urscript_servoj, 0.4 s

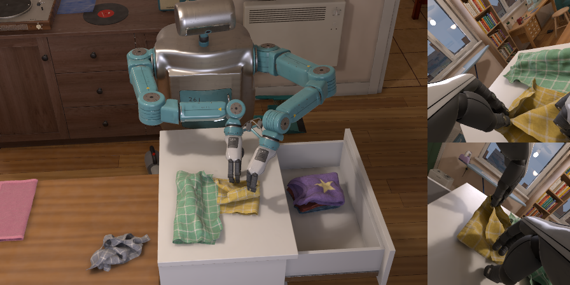R joints 103 -5 -93 88 44 -97 108, 547 91 230, 23 5 -97, 94 -26 20, 29, tips 15 25 124, 21 69 125, 4 70 125. L joints 115 36 -100 84 86 -47 30, 655 128 284, 8 -14 -99, -90 41 -13, 0, tips 15 -38 125, 21 -50 125, 4 -49 126. Torso joints 241. Base. Camera 1980 -29 1600, -76 2 -65, 5 100 -2
servoj([1.7971, -0.0852, -1.6185, 1.5311, 0.7696, -1.6846, 1.8794]) # right
rq_move(177) # right
set_thumb([0.015, 0.025, 0.124]) # right
set_index([0.021, 0.069, 0.125]) # right
set_middle([0.004, 0.070, 0.125]) # right
servoj([2.0034, 0.6275, -1.7459, 1.4608, 1.5018, -0.8236, 0.5228]) # left
rq_move(255) # left
set_thumb([0.015, -0.038, 0.125]) # left
set_index([0.021, -0.050, 0.125]) # left
set_middle([0.004, -0.049, 0.126]) # left
set_torso([0.241])
set_base([0.000, 0.000, 0.0000])

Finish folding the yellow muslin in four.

servoj([1.7795, -0.1343, -1.7052, 1.5752, 0.5687, -1.7997, 1.9447]) # right
servoj([2.0032, 0.6267, -1.7458, 1.4597, 1.5020, -0.8236, 0.5224]) # left
set_thumb([0.015, -0.047, 0.123]) # left
set_index([0.021, -0.044, 0.124]) # left
set_middle([0.005, -0.046, 0.124]) # left
